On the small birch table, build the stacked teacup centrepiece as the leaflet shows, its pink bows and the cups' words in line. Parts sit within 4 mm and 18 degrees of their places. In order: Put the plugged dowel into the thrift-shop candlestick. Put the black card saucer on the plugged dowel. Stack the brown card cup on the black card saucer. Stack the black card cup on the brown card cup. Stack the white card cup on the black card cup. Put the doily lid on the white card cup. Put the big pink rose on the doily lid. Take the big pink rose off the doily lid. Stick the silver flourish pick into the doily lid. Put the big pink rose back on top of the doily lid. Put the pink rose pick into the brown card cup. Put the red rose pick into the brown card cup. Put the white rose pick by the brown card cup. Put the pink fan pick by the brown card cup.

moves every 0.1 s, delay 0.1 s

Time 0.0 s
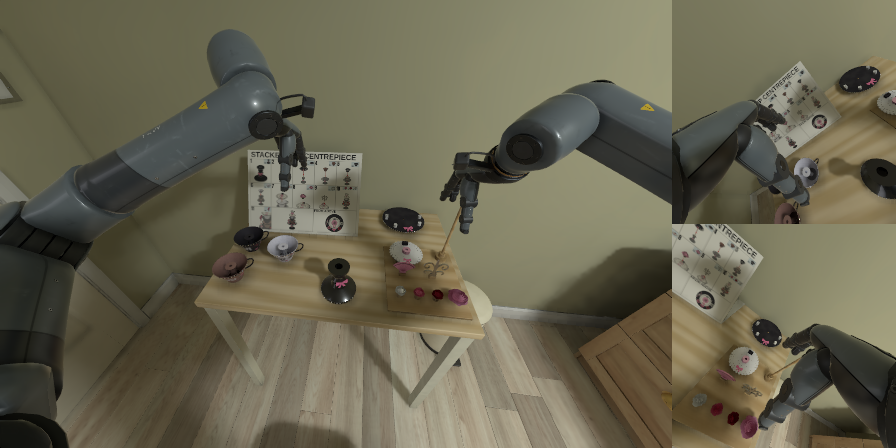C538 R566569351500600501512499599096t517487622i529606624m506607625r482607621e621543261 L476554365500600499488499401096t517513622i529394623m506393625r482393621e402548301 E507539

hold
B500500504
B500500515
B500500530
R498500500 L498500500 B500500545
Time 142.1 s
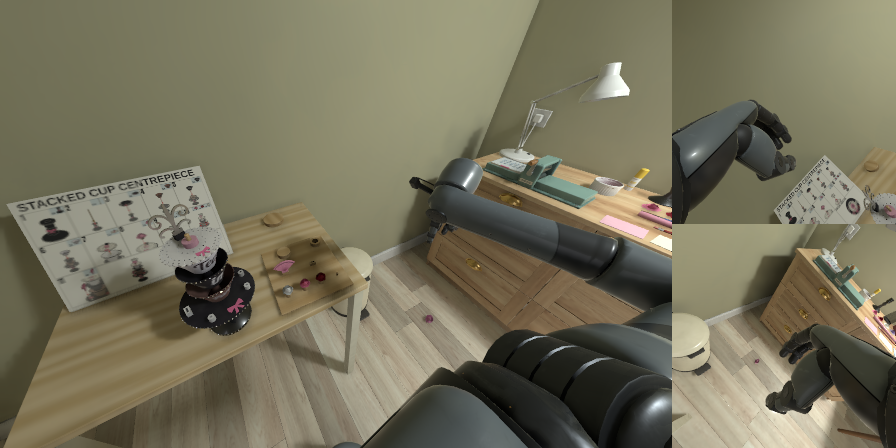C538 R572604372487599493569514571060t517509623i527585625m506585625r487540567e616560279 L418479296492582556511557419019t517471623i525435624m506435624r487460567e387513195 E466539

B500500419
B499500418
R501500499 B499500417
L501499499 B500500416
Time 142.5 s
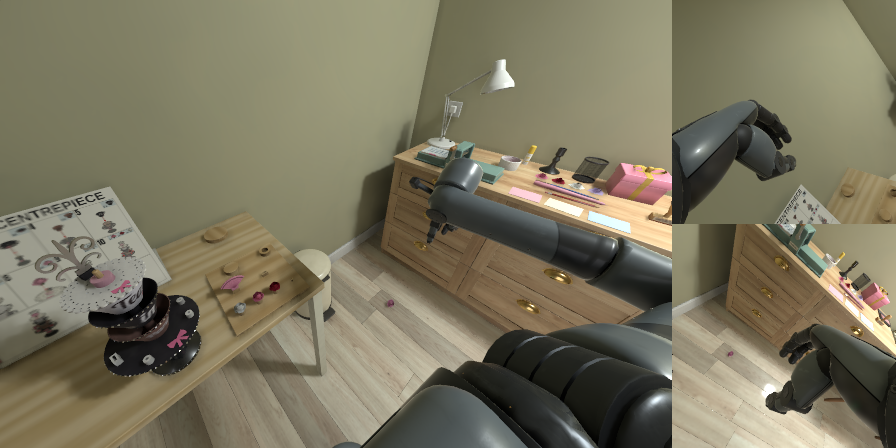C538 R572604372487599493569514571060t517509623i527585625m506585625r487540567e616560278 L418479296492582556511557418019t517471623i525435624m506435624r487460567e387513195 E466539

B500500414
B500500414
B500500414
B500500415
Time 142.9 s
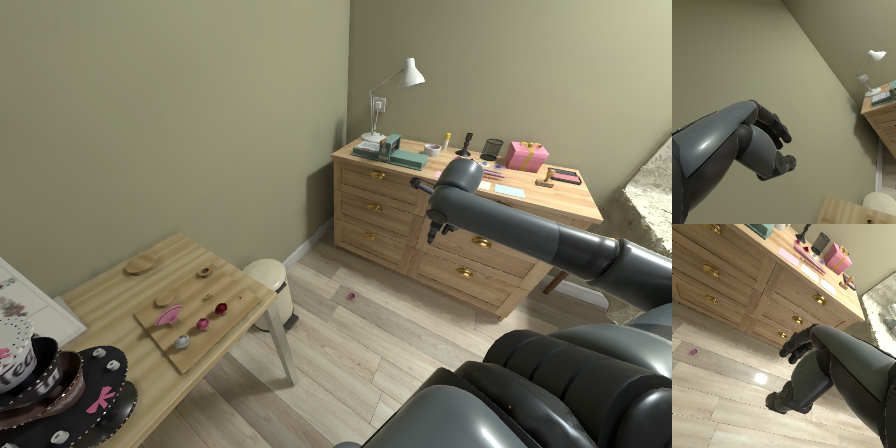C538 R572604372487599493569514571060t517509623i527585625m506585625r487540567e616560278 L418478296492582556511557418019t517471623i525435624m506435624r487460567e387513195 E466539

B500500416
B500500418
B500500420
B500500423
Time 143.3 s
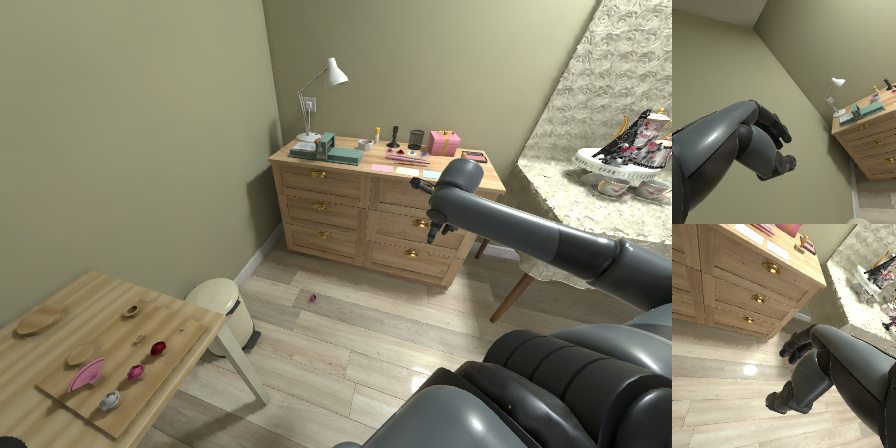C538 R572604372487599493569514571060t517509623i527585625m506585625r487540567e616560278 L418478296492582556511557418019t517471623i525435624m506435624r487460567e387513195 E466539

B500500426
R499499500 B500500429
B500500433
B500500436
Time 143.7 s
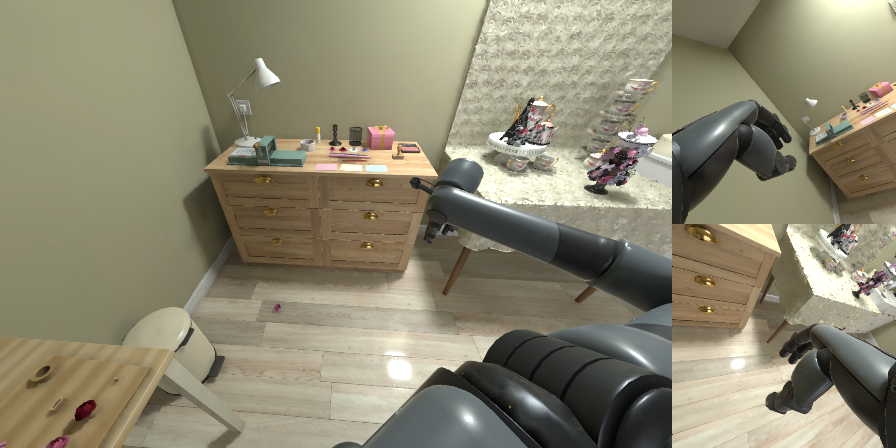C538 R572603372487599493569514571060t517509623i527585625m506585625r487540567e615560279 L418478296492582556511557418019t517471623i525435624m506435624r487460567e387513194 E466539

R500500500 B500500441
L500500499 B500500445
B500500450
L499500499 B500500455
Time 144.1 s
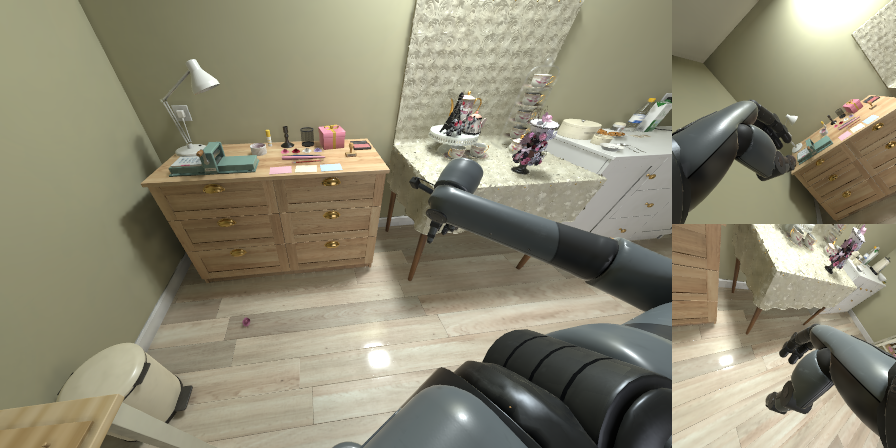C538 R572604372487599493569514571060t517509623i527585625m506585625r487540567e615560280 L418478296492582556511557419019t517471623i525435624m506435624r487460567e387513193 E466539

R499500500 B500500460
B500500466
B500500471
B500500477
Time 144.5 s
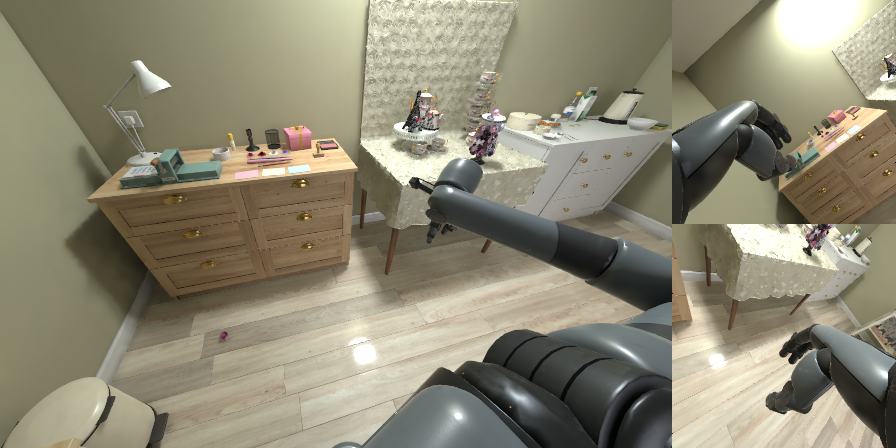C538 R572604372487599493569514571060t517509623i527585625m506585625r487540567e614560281 L418478296492582556511557419019t517471623i525435624m506435624r487460567e387513192 E466539

R499499500 B500500482
R498499501 L499500499 B500500488
B500500494
R500500500 B503500499
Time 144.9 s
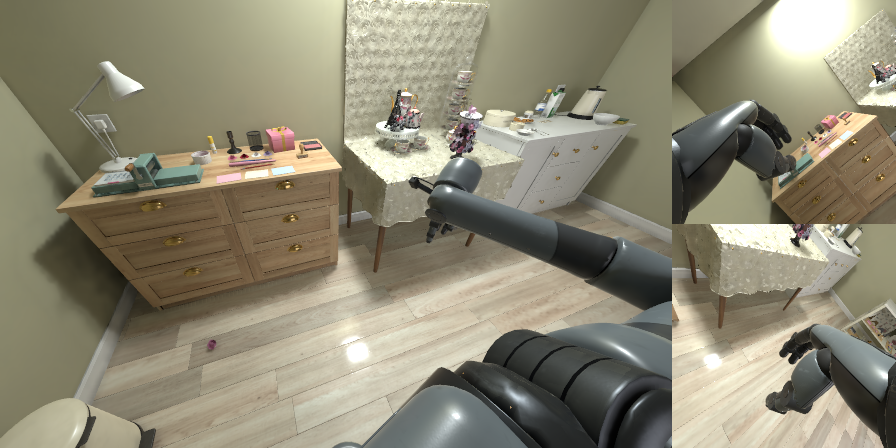C538 R572603372487599493569514571060t517509623i527585625m506585625r487540567e614559282 L418478296492582556511557419019t517471623i525435624m506435624r487460567e387513191 E466539

B512500500
B523500501
B535500501
B545500501
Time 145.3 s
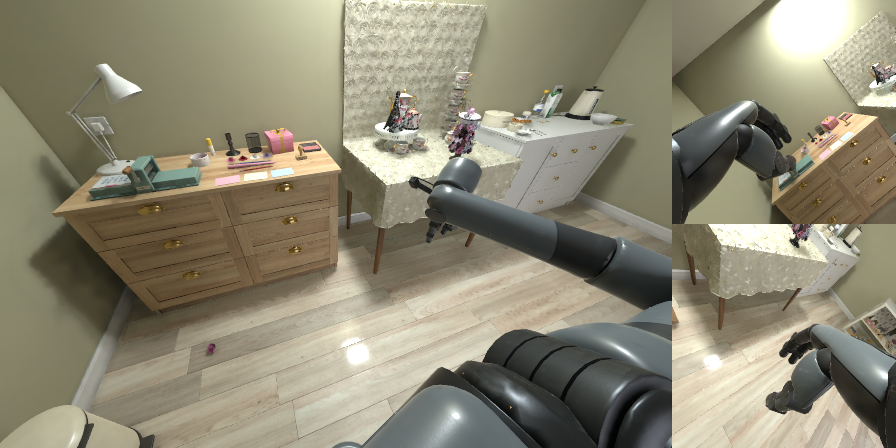C538 R572603372487599494569514571060t517509623i527585625m506585625r487540567e612560285 L418478296491582557511557419019t517471623i525435624m506435624r487460567e385514194 E466539

B554500500
B559500500
B562500500
B564500500
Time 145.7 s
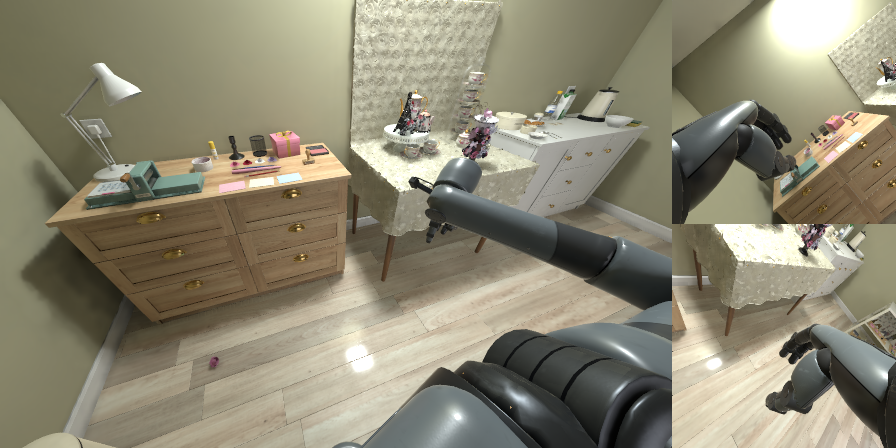C538 R572603372487599493569514571060t517509623i527585625m506585625r487540567e612560285 L418479296492582556511557419019t517471623i525435624m506435624r487460567e385513194 E466539

B563500500
B560500500
B554500500
B546500500
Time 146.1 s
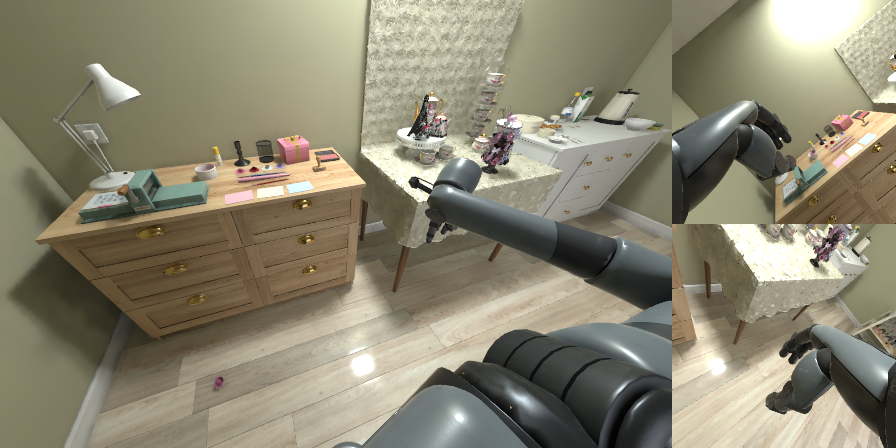C538 R572604372487599493569514571060t517509623i527585625m506585625r487540567e612559284 L418479296492582556512557418019t517471623i525435624m506435624r487460567e386513192 E466539

B537500500
R501499498 B525500500
B513500500
B504500501
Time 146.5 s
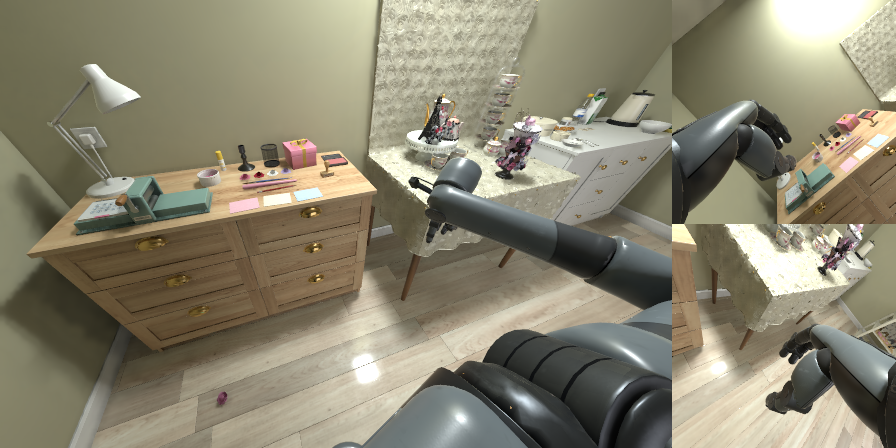C538 R572604372487599493569514571060t517509623i527585625m506585625r487540567e614559282 L418479296492583556512556418019t517471623i525435624m506435624r487460567e388513190 E466539

B500500507
B499500515
B499500525
R498500501 L498501501500499500500 B500500534
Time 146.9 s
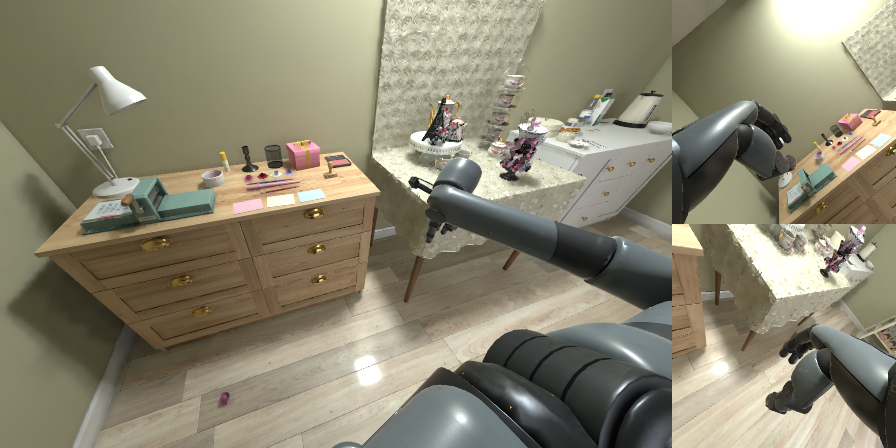C538 R572603372487599493569514571060t517509623i527585625m506585625r487540567e613560284 L418478296492582556511557419019t517471623i525435624m506435624r487460567e387513189 E466539

L498500499 B500500541
R499500500 B500500547
R499500500500499500500 B500500553
L500500499 B500500560
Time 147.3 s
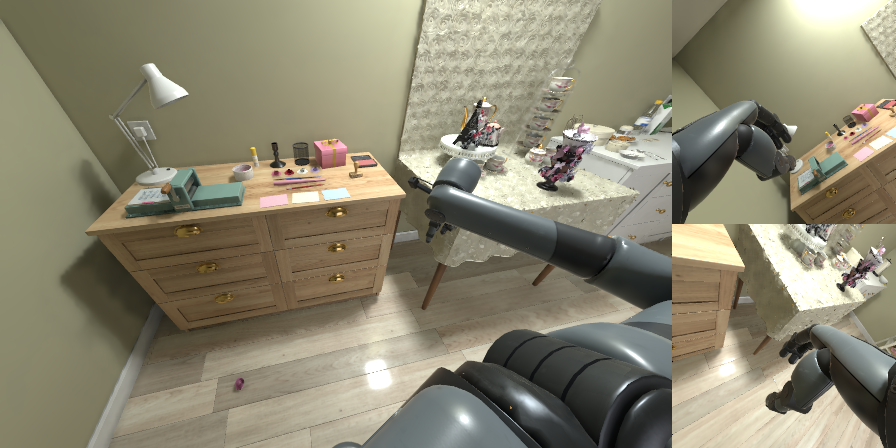C538 R571604372487599493569514571060t517509623i527585625m506585625r487540567e612559285 L418478296491582556512557419019t517471623i525435624m506435624r487460567e388513188 E466539

B500500566
B500500570
B500500574
B500500578
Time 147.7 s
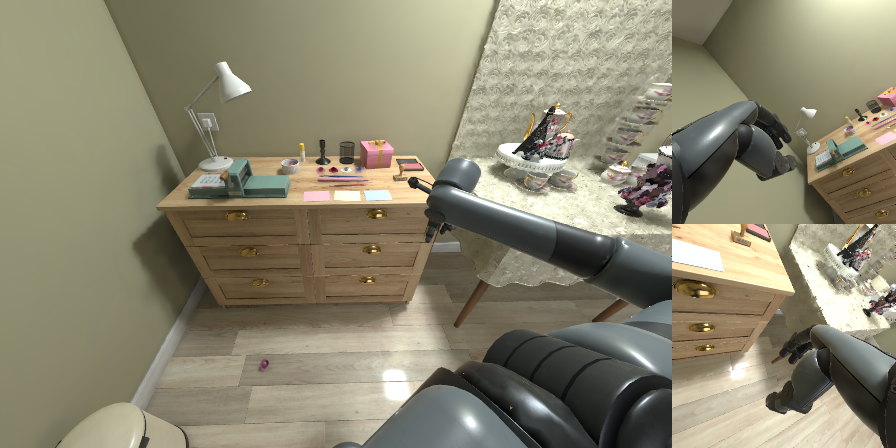C538 R571604372487599493569514571060t517509623i527585625m506585625r487540567e612559286 L418479296491582556512557419019t517471623i525435624m506435624r487460567e388513187 E466539

B500500581
R499500500 B500500582
B500500583
B500500582
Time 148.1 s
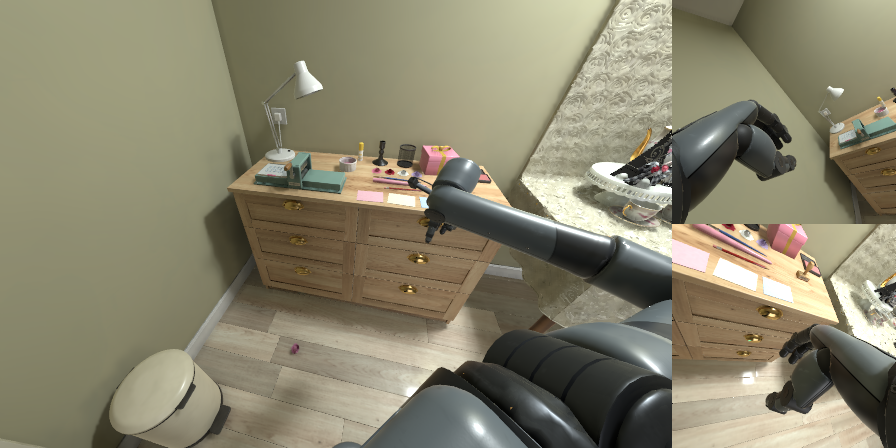C538 R571604372487599493569514571060t517509623i527585625m506585625r487540567e611559286 L418479296491582556512557419019t517471623i525435624m506435624r487460567e388513187 E466539

B500500581
B500500579
B500500576
B500500573
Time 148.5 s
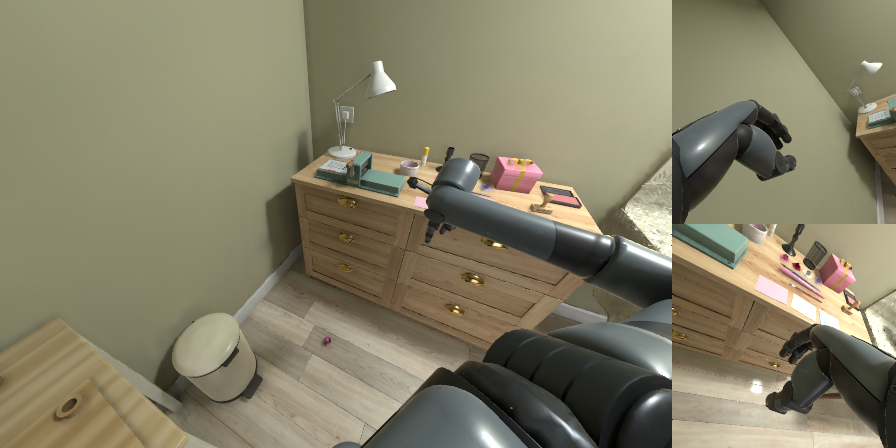C538 R571604372487599493569514571060t517509623i527585625m506585625r487540567e612559286 L418479296491582556512557419019t517471623i525435624m506435624r487460567e388513187 E466539

B500500569
B500500565
R501499499 B500500559
B500500552
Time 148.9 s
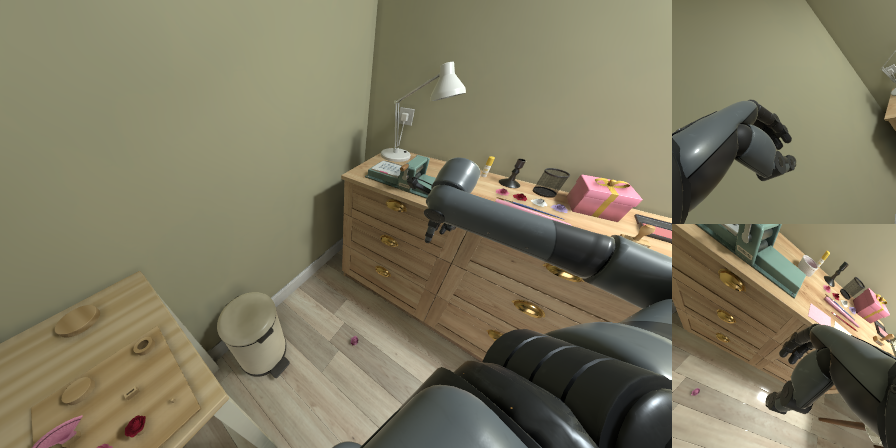C538 R571604372487599493569514571060t517509623i527585625m506585625r487540567e612559285 L418479296491582556512557419019t517471623i525435624m506435624r487460567e388513188 E466539

B500500545
B500500538
R501500500 B500500530
B500500522
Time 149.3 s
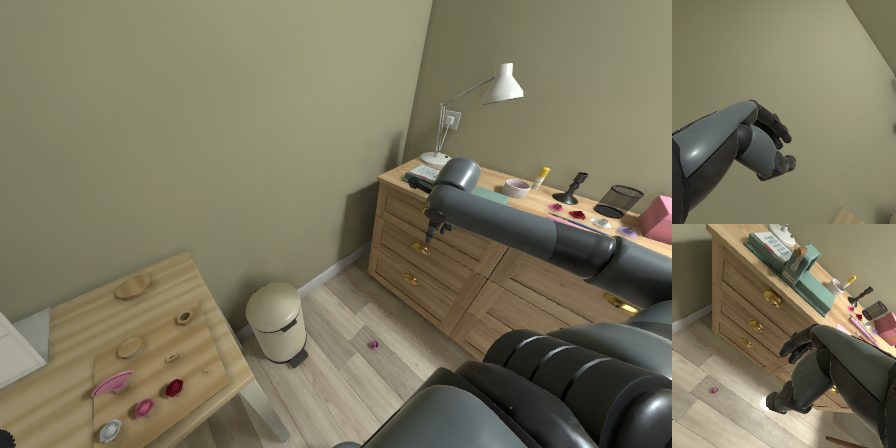C538 R571603372487599493569514571060t517509623i527585625m506585625r487540567e613560284 L418479296491582556512557419019t517471623i525435624m506435624r487460567e388513189 E466539

L501500501 B500500513
R502500500500501500500 B500500506
hold
hold
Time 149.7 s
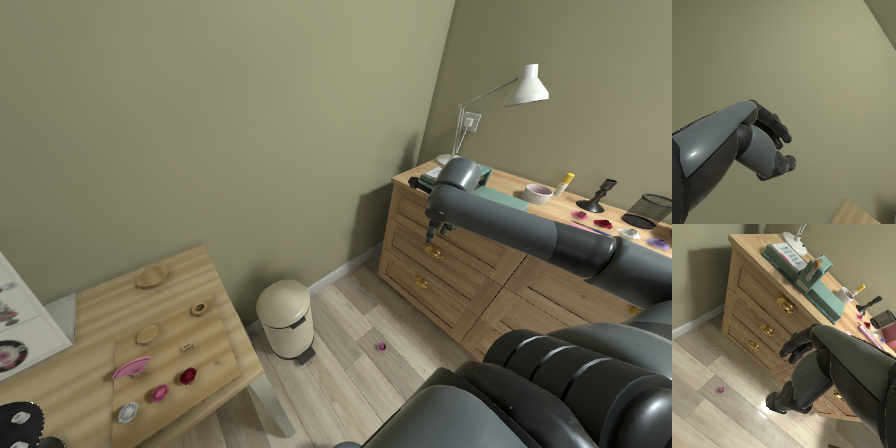C538 R572603372487599493569514571060t517509623i527585625m506585625r487540567e614560283 L418479296491582556512557419019t517471623i525435624m506435624r487460567e387513191 E466539

hold
R499500499
hold
R500500500
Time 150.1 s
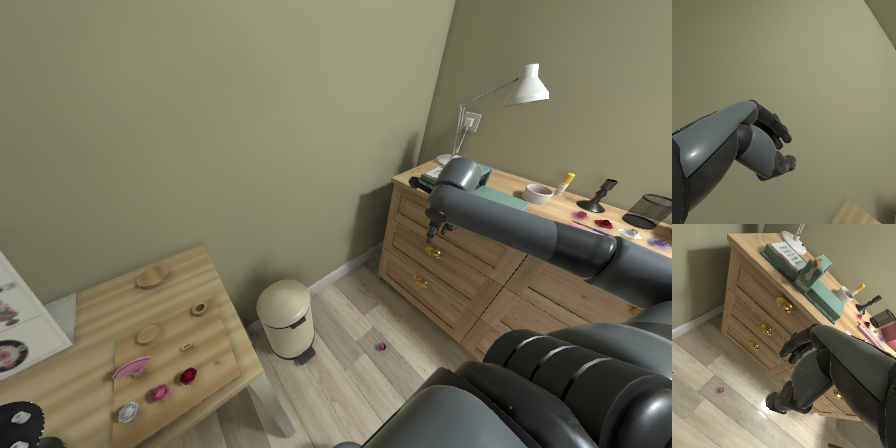C538 R572603372487599493569514571060t517509623i527585625m506585625r487540567e614560282 L418479296491582556512557419019t517471623i525435624m506435624r487460567e387513191 E466539

hold
hold
hold
R500500500
R500503500 L500503500
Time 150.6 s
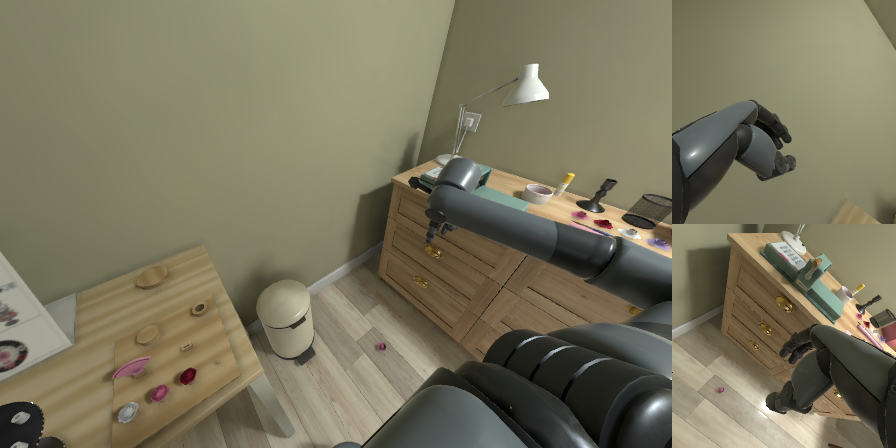C538 R572603372487599493569514571060t517509623i527585625m506585625r487540567e614560282 L418479296491582556512557419019t517471623i525435624m506435624r487460567e387513191 E466539

R500506500e500506500 L500506500e500506500
R500509500e500511500 L500509500e500511501
R500512500e500514500 L500512500e500513501
R500515500e500516500 L500515500e500515500
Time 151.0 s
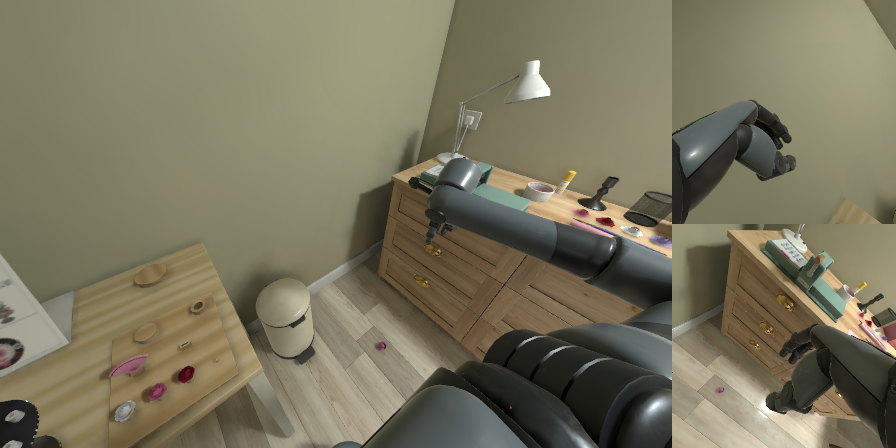C538 R572604372487599493569514571060t517509623i527585625m506585625r487540567e614560282 L418479296491582556512557419019t517471623i525435624m506435624r487460567e387513191 E466539

R500518500e500518500 L500518500e500518500
R500521500e500520500 L500521500e500521499
R500523500e500521500 L500524500e500522498
R500525500e500521499 L500525500e500523497
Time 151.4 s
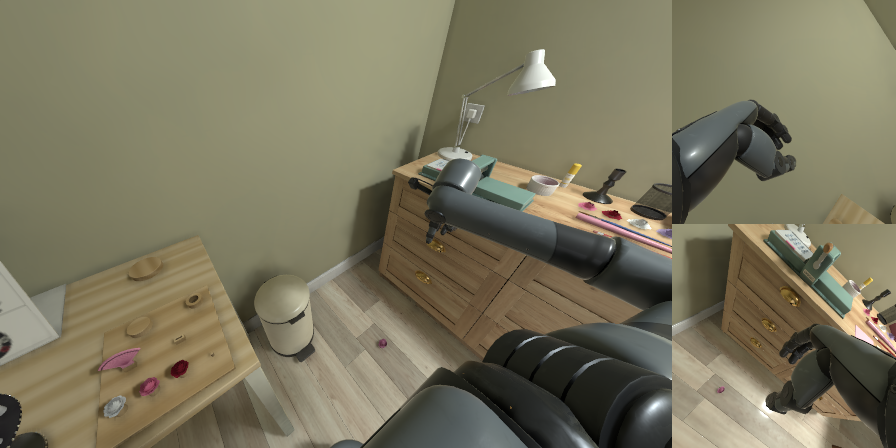C538 R572604372487599493569514571060t517509623i527585625m506585625r487540567e614560282 L418480296491582556512557419019t517471623i525435624m506435624r487460567e387514190 E466539

R500523500e500521500 L500522500e500522499
R500523499e500522500 L500522499e500522499
R500521500e500522500 L500522500e499522500
R500520500e500521500 L499521500e499521500
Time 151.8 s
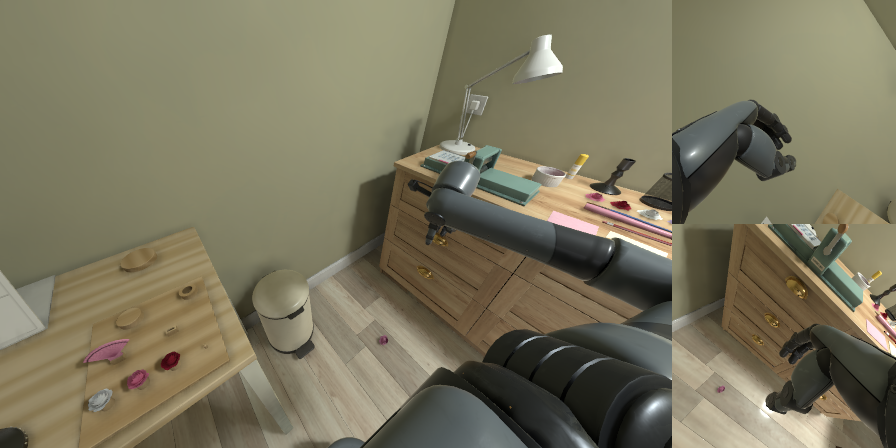C538 R572605372487599493569514571060t517509623i527585625m506585625r487540567e614560282 L418480296491582556512557419019t517471623i525435624m506435624r487460567e387514190 E466539

R500519500e500519500 L500519500e500519500
R500519500e500519500 L500519500e500519500
R500519500e500519500 L500519500e500519500
R500519500e500519500 L500519500e500519500
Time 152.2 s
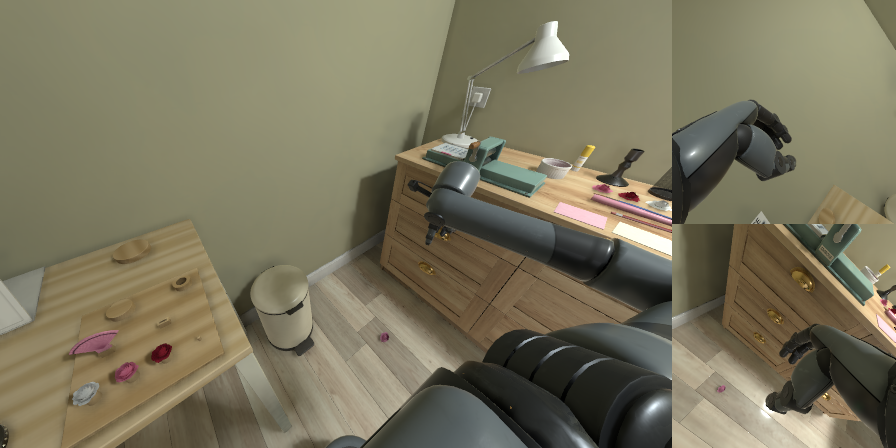C538 R572606372487599493569514571060t517509623i527585625m506585625r487540567e614560282 L418481296491582556512557419019t517471623i525435624m506435624r487460567e387514190 E466539

R500518500e500519500 L500518500e500519501
R500518499e500519500 L500518500e500519501
R500518499e500520500 L500518499e500519500
R500519500e500519500 L500519499e500519500
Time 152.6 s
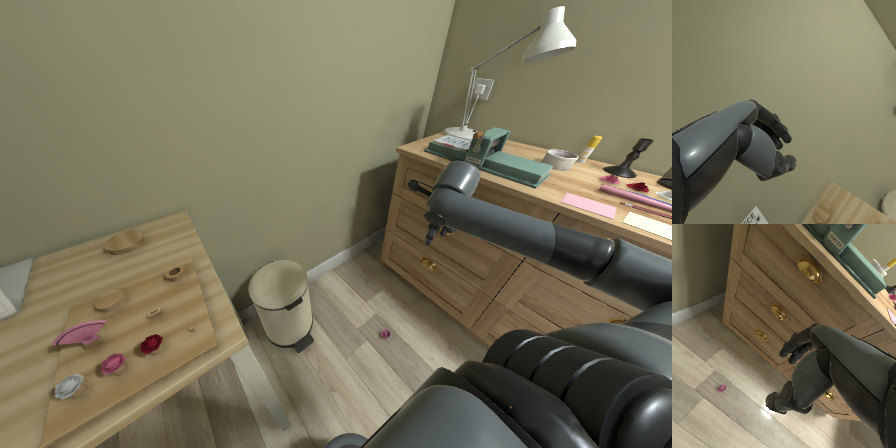C538 R572605372487599493569514571060t517509623i527585625m506585625r487540567e614560282 L418480296491582556512557419019t517471623i525435624m506435624r487460567e387514190 E466539

R500519500e500519500 L500519500e500519500
R500519500e500519500 L500519500e500519500
R500519500e500519500 L500519500e500519500
R500519500e500519500 L500520500e500519500
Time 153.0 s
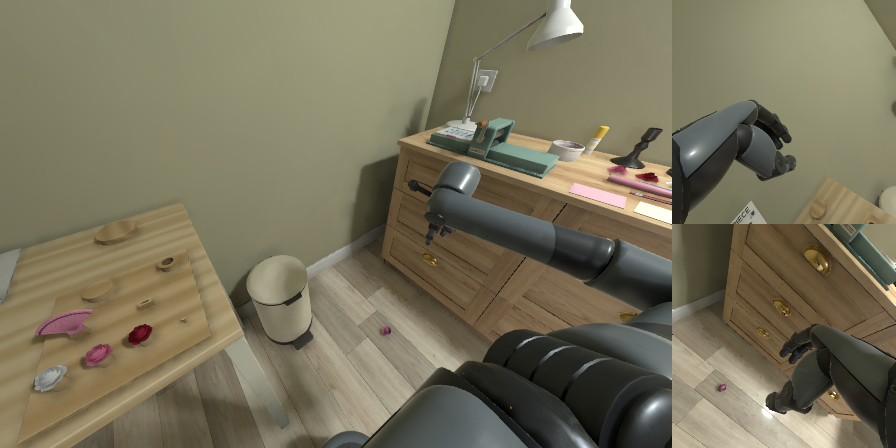C538 R572605372487599493569514571060t517509623i527585625m506585625r487540567e614560282 L418480296491582556512557419019t517471623i525435624m506435624r487460567e387514190 E466539

R500518500e500519500 L500518500e500518501
R500518500e500519500 L500517500e500518501
R500518500e500518500 L500518500e500519500
R500519500e500519500 L500519500e500519500
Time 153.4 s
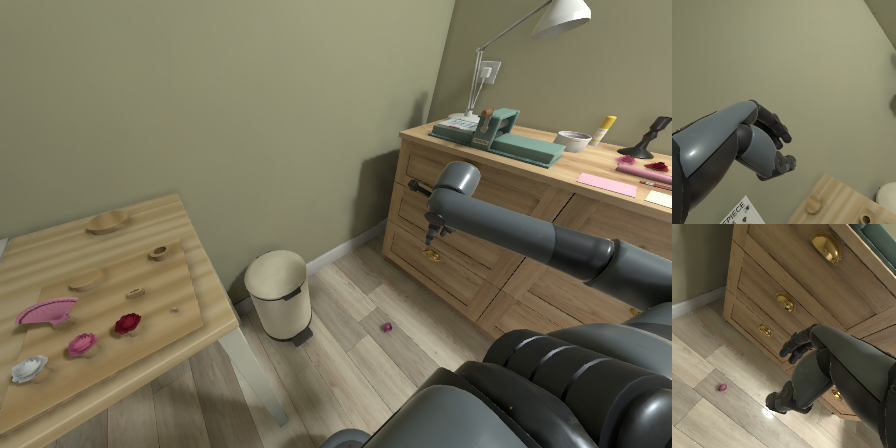C538 R572605372487599493569514571060t517509623i527585625m506585625r487540567e614560282 L418480296491582556512557419019t517471623i525435624m506435624r487460567e387514190 E466539

R500519500e500519500 L500519500e500519500
R500519500e500519500 L500519500e500519500
R500518500e500519500 L500518500e500519500
R500520500e500520500 L500520499e500520499
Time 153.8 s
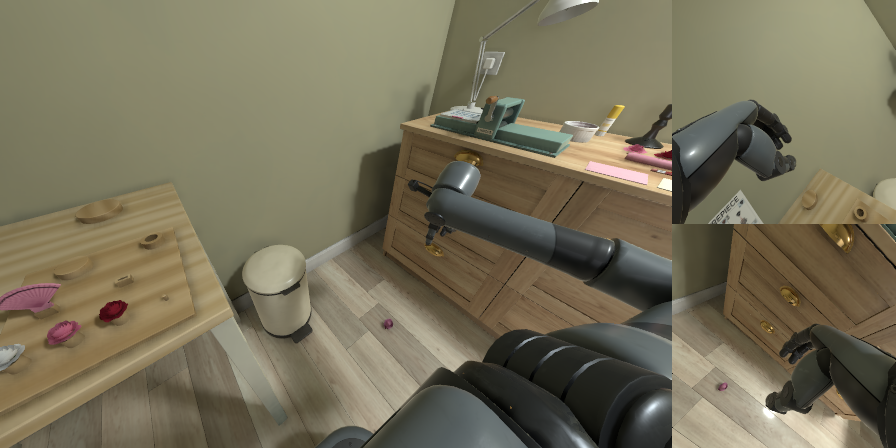C538 R572605372487599493569514571060t517509623i527585625m506585625r487540567e614560282 L418480296491582556512557419019t517471623i525435624m506435624r487460567e387514190 E466539

R500520500e500520500 L500520500e500520500
R500519500e500520500 L500520500e500520500
R500520500e500520500 L500520500e500520500
R500520500e500520500 L500520500e500520500
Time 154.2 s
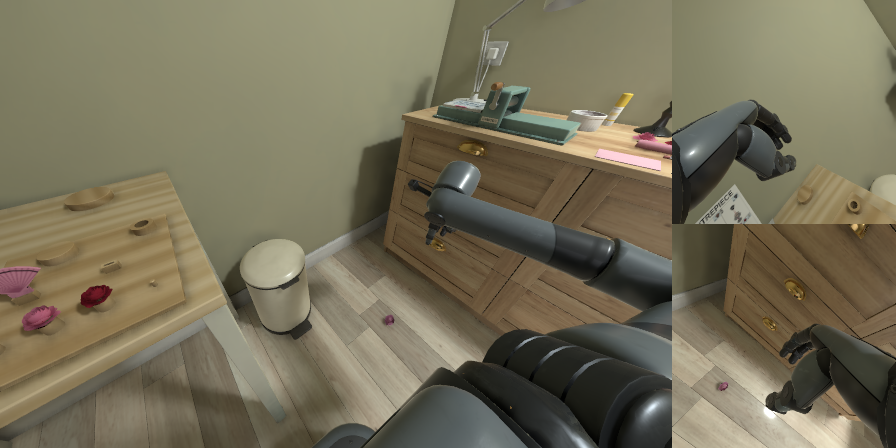C538 R572605372487599493569514571060t517509623i527585625m506585625r487540567e614560282 L418480296491582556512557419019t517471623i525435624m506435624r487460567e387514190 E466539

R500519500e500520500 L500519500e500520500
R500520500e500520500 L500520500e500521500
R500520500e500520500 L500520500e500521500
R500521500e500521500 L500522500e500521500
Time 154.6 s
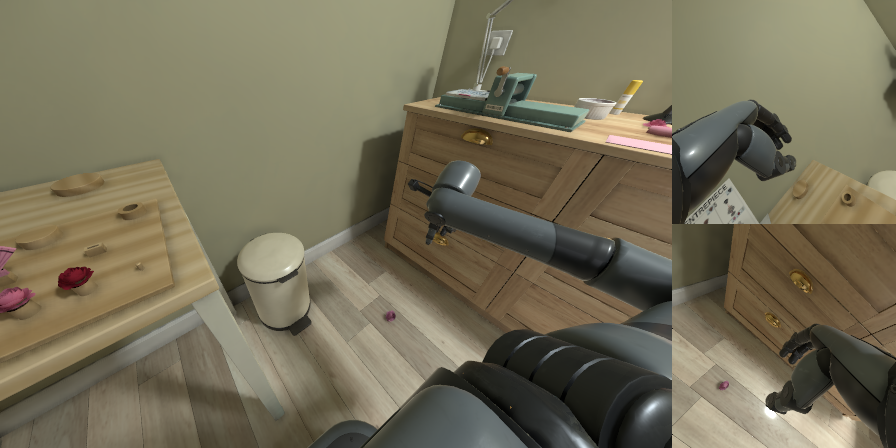C538 R572605372487599493569514571060t517509623i527585625m506585625r487540567e614560282 L418480296491582556512557419019t517471623i525435624m506435624r487460567e387514190 E466539

R500521500e500521500 L500521500e500521500
R500521500e500521500 L500520500e500521500
R500520500e500521500 L500520500e500521501
R500519500e500522500 L500520500e500521501
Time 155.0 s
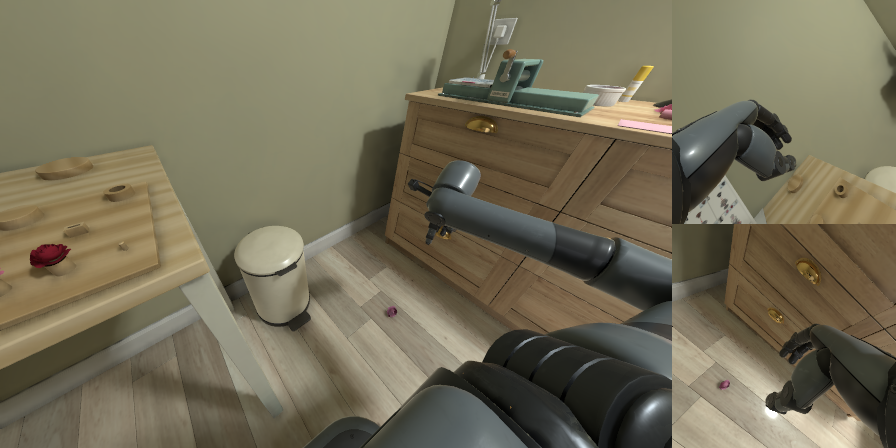C538 R572605372487599493569514571060t517509623i527585625m506585625r487540567e614560282 L418480296491582556512557419019t517471623i525435624m506435624r487460567e387514190 E466539

R500517500e500521500 L499517500e500520503
R500513500e500518500 L500513500e500516503
R499510499e500512500 L500510499e500511501
R499507500e500507500 L500507499e500507500
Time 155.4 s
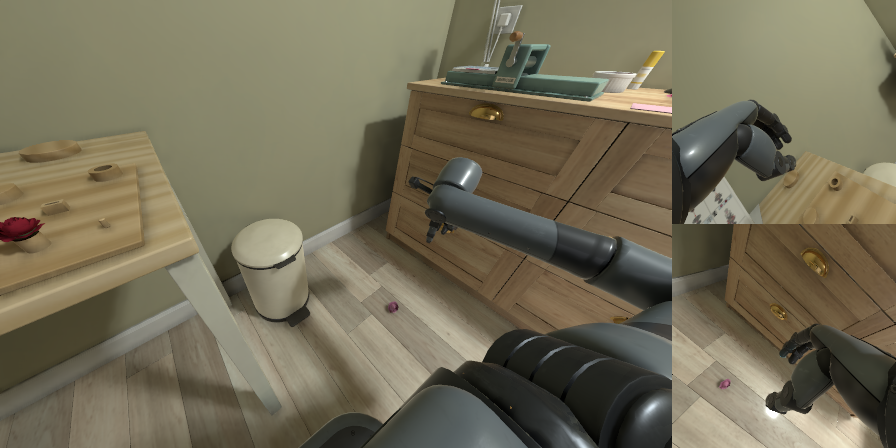C538 R572603372487599493569514571060t517509623i527585625m506585625r487540567e614560282 L418478296491582556512557419019t517471623i525435624m506435624r487460567e387513191 E466539

R500504500
hold
hold
hold
R500502500
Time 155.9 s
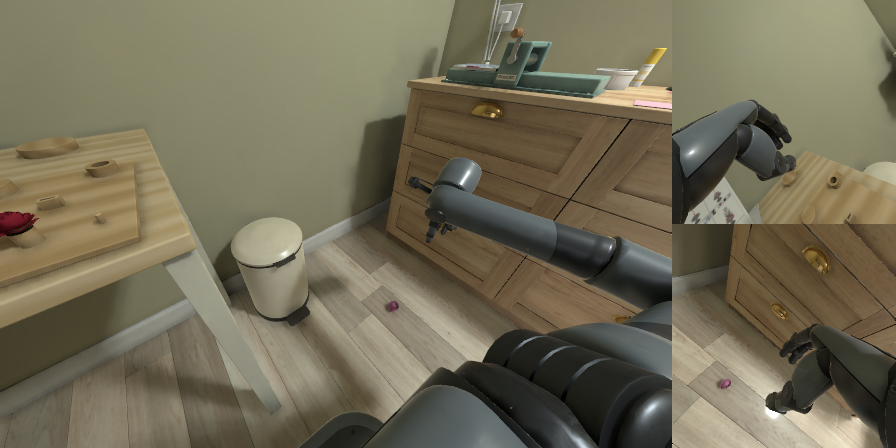C538 R572603372487599493569514571060t517509623i527585625m506585625r487540567e614560283 L418479296491582556512557419019t517471623i525435624m506435624r487460567e387513191 E466539

R500507500501501500500
R499516501502503500500
R497530501503505500500
R496542502504506500500
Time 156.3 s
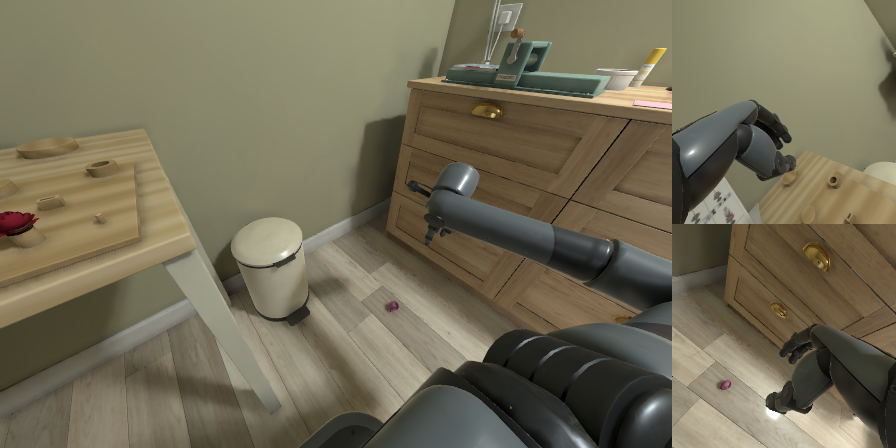C538 R571609372487599495571513569060t517509623i527585625m506585625r487540567e613560283 L418479296491582556512557419019t517471623i525435624m506435624r487460567e387513191 E466539

R496548502505507500500e498500506
R495551502506508500500e496500511
R495552503507508501500e494505514
R495552503506508501500i500499500e493510515
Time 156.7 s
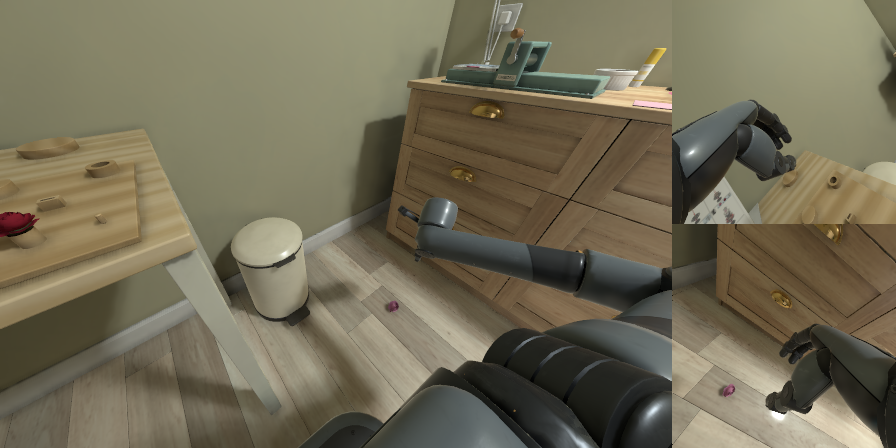C538 R569630374487599504579508561060t517509623i527585625m506585625r487540567e612561288 L418479296491582556512557419019t517471623i525435624m506435624r487460567e387514191 E466539

R496552502506508501500
R496552503506508500500
R495552503506508500500t500501500m500499500
R494552502507508501500
